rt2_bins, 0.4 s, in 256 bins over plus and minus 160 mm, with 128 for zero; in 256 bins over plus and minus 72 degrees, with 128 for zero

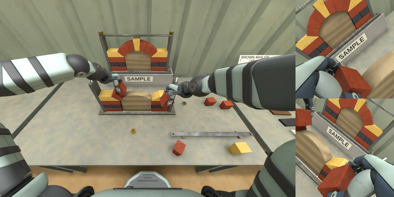R 465 -94 233, -3 30 -95, 100 9 0, 53, tips 13 7 105, 18 72 105, 3 72 105, -10 72 102. L 564 159 223, 1 -24 -97, -100 1 -1, 53, tips 12 -8 104, 17 -73 105, 3 -73 105, -10 -73 102. Base. Head 0 48. Camera 133 3 605, 67 0 -74, 0 -100 0

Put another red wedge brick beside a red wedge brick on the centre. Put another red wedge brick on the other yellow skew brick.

0 182 160 119 140 128 122 137 128 128 128 128 128 128 128 128 128 128 128 128 129 127 128 128 128 128 136 129 124 126 128 129 128 129 128 128 128 128 128 128 128 128 128 128
